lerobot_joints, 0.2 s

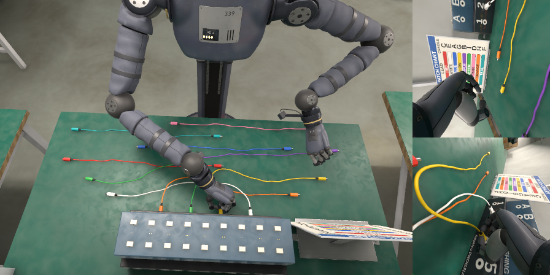R joints 40 20 -68 82 38 -36 -40, 567 26 832, 56 -3 -83, 5 100 -1, 2, tips 15 34 106, 18 57 108, 7 45 62, -10 43 56, -22 42 51. L joints -7 70 -38 132 -15 -73 40, 386 389 909, 20 66 -72, -96 28 0, 9, tips 18 -30 106, 17 -65 108, 7 -43 74, -10 -41 66, -21 -39 60. Torso joints 786. Base. Camera 791 -37 1760, -49 1 -87, -2 100 2
{"right_j1.pos": 40.3, "right_j2.pos": 19.5, "right_j3.pos": -68.5, "right_j4.pos": 81.7, "right_j5.pos": 38.1, "right_j6.pos": -36.0, "right_j7.pos": -40.3, "right_grip.pos": 2, "right_thumb_x.pos": 15.3, "right_thumb_y.pos": 34.4, "right_thumb_z.pos": 106.3, "right_index_x.pos": 18.4, "right_index_y.pos": 57.2, "right_index_z.pos": 108.2, "right_middle_x.pos": 6.5, "right_middle_y.pos": 45.0, "right_middle_z.pos": 62.4, "right_ring_x.pos": -9.9, "right_ring_y.pos": 43.0, "right_ring_z.pos": 55.8, "right_little_x.pos": -21.9, "right_little_y.pos": 41.6, "right_little_z.pos": 50.7, "left_j1.pos": -7.4, "left_j2.pos": 70.0, "left_j3.pos": -38.2, "left_j4.pos": 131.6, "left_j5.pos": -14.6, "left_j6.pos": -73.3, "left_j7.pos": 40.5, "left_grip.pos": 10, "left_thumb_x.pos": 18.0, "left_thumb_y.pos": -29.6, "left_thumb_z.pos": 106.4, "left_index_x.pos": 17.4, "left_index_y.pos": -64.8, "left_index_z.pos": 108.2, "left_middle_x.pos": 6.7, "left_middle_y.pos": -43.2, "left_middle_z.pos": 73.7, "left_ring_x.pos": -9.8, "left_ring_y.pos": -40.7, "left_ring_z.pos": 66.0, "left_little_x.pos": -21.1, "left_little_y.pos": -38.9, "left_little_z.pos": 59.6, "t1.pos": 786.1, "forward.pos": 0.0, "left.pos": 0.0, "turn_left.pos": 0.0}

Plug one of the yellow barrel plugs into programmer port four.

{"right_j1.pos": 36.7, "right_j2.pos": 19.6, "right_j3.pos": -66.6, "right_j4.pos": 83.4, "right_j5.pos": 27.3, "right_j6.pos": -32.8, "right_j7.pos": -38.3, "right_grip.pos": 0, "right_thumb_x.pos": 17.3, "right_thumb_y.pos": 54.4, "right_thumb_z.pos": 94.3, "right_index_x.pos": 22.4, "right_index_y.pos": 38.2, "right_index_z.pos": 94.2, "right_middle_x.pos": 6.5, "right_middle_y.pos": 44.7, "right_middle_z.pos": 62.3, "right_ring_x.pos": -10.0, "right_ring_y.pos": 43.0, "right_ring_z.pos": 55.8, "right_little_x.pos": -22.2, "right_little_y.pos": 41.6, "right_little_z.pos": 50.7, "left_j1.pos": -7.3, "left_j2.pos": 69.9, "left_j3.pos": -38.2, "left_j4.pos": 131.5, "left_j5.pos": -14.6, "left_j6.pos": -73.2, "left_j7.pos": 40.4, "left_grip.pos": 10, "left_thumb_x.pos": 18.5, "left_thumb_y.pos": -30.0, "left_thumb_z.pos": 106.7, "left_index_x.pos": 17.1, "left_index_y.pos": -63.8, "left_index_z.pos": 108.1, "left_middle_x.pos": 6.7, "left_middle_y.pos": -43.2, "left_middle_z.pos": 73.8, "left_ring_x.pos": -9.8, "left_ring_y.pos": -40.7, "left_ring_z.pos": 66.0, "left_little_x.pos": -20.8, "left_little_y.pos": -38.9, "left_little_z.pos": 59.7, "t1.pos": 786.2, "forward.pos": 0.0, "left.pos": 0.0, "turn_left.pos": 0.0}
